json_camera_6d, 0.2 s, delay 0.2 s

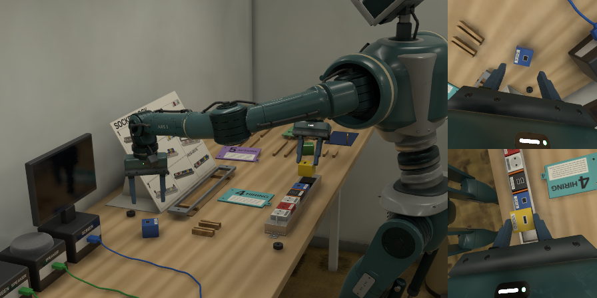R 258 36 1903, -17 97 -19, -92 -9 38, 43. L -203 132 1659, 2 95 31, -99 6 -11, 66. Base. Camera 757, -2 -95 -32
{"right": {"position": [0.258, 0.036, 1.903], "rotation": [-0.348, -0.238, -0.907, -0.922, -0.091, 0.377], "gripper": 0.043}, "left": {"position": [-0.203, 0.132, 1.659], "rotation": [0.118, 0.306, -0.945, -0.993, 0.059, -0.105], "gripper": 0.066}, "base": [0.000, 0.000, 0.000]}

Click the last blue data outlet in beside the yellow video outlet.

{"right": {"position": [0.258, 0.049, 1.906], "rotation": [-0.343, -0.241, -0.908, -0.922, -0.098, 0.375], "gripper": 0.033}, "left": {"position": [-0.203, 0.132, 1.658], "rotation": [0.118, 0.306, -0.945, -0.993, 0.060, -0.105], "gripper": 0.066}, "base": [0.000, 0.000, 0.000]}
